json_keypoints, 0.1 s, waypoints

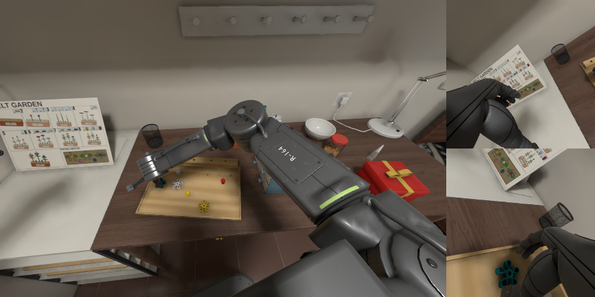R 552 95 56, 0 0 -100, 97 25 0, 50, tips 13 8 105, 20 70 105, 5 71 105, -8 34 56, -18 33 50. L 459 337 353, 0 0 -100, -100 0 0, 81, tips 13 10 103, 18 -89 104, 3 -90 105, -11 -90 102, -24 -88 86. Base. Head -21 46. Camera 129 -26 599, 65 -25 -72, -35 -93 0
{"right": {"points": [552.2, 95.2, 176.1, 518.0, 86.3, 56.2, 586.0, 103.7, 56.1], "thumb": [12.6, 7.9, 104.5], "index": [20.0, 70.4, 105.4], "middle": [5.3, 71.0, 105.3], "ring": [-8.1, 33.7, 56.0], "little": [-17.5, 32.5, 50.0]}, "left": {"points": [459.0, 337.0, 472.7, 408.4, 336.8, 352.8, 509.0, 336.9, 352.6], "thumb": [12.6, 10.4, 103.3], "index": [17.7, -89.1, 104.2], "middle": [3.4, -89.5, 105.2], "ring": [-10.5, -90.1, 102.1], "little": [-23.7, -87.9, 85.7]}, "base": [0.0, 0.0, 0.000], "head": [-0.363, 0.800]}

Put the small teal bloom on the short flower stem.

{"right": {"points": [552.1, 93.2, 176.3, 517.8, 84.3, 56.4, 586.0, 101.8, 56.3], "thumb": [12.9, 7.6, 104.8], "index": [20.0, 70.6, 105.4], "middle": [5.2, 71.1, 105.1], "ring": [-8.2, 34.0, 55.1], "little": [-17.3, 32.5, 50.1]}, "left": {"points": [459.1, 336.3, 472.5, 408.6, 336.2, 352.6, 509.2, 336.3, 352.5]}, "base": [-0.2, 0.2, 0.000], "head": [-0.359, 0.799]}
